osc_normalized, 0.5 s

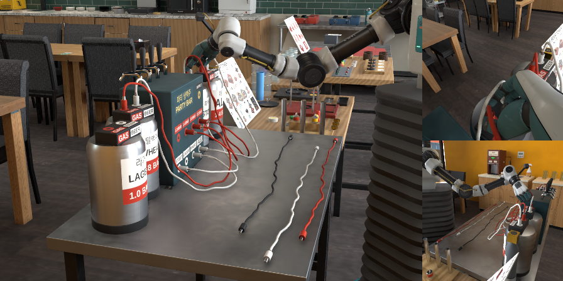R 589 -596 310, 59 -24 -77, -38 -93 1, 9, tips 15 30 124, 15 64 126, 7 43 70, -10 40 62, -22 39 58. Base. Camera 1385 1122 630, -44 -85 -30, -89 46 0

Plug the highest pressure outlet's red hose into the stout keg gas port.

[0.005, 0.000, 0.009, -0.011, -0.009, 0.000, 0.79, 0.002, -0.009, -0.001, 0.000, 0.000, 0.000, -0.003, 0.000, 0.026, 0.000, 0.002, 0.017, -0.004, 0.000, 0.008, 0.000, 0.000, 0.000]
